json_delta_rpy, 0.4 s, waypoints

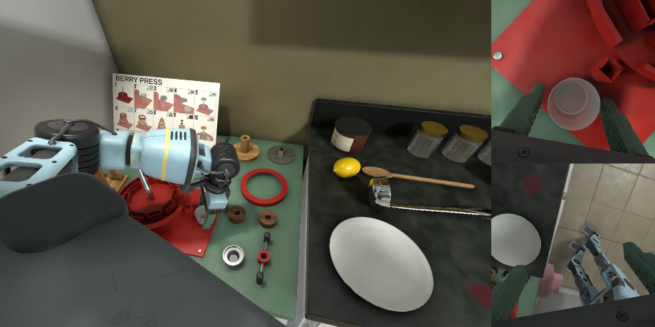R 349 -276 1261, 0 0 -100, -64 -76 -1, 110. L 392 365 835, -26 23 -94, 64 77 1, 64. Base. Head 33 43. Camera 123 45 1415, 61 40 -68, 54 -84 0

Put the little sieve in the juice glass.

{"right": {"position": {"x": -0.3, "y": -0.5, "z": 0.3}, "rotation": {"roll": 0.0, "pitch": -0.8, "yaw": 0.0}}, "left": {"position": {"x": -2.7, "y": -35.9, "z": 54.0}, "rotation": {"roll": -0.5, "pitch": 0.1, "yaw": 0.0}, "grip": 0.67}, "base": {"forward": 0.1, "left": -0.1, "turn_left": 0.0}}
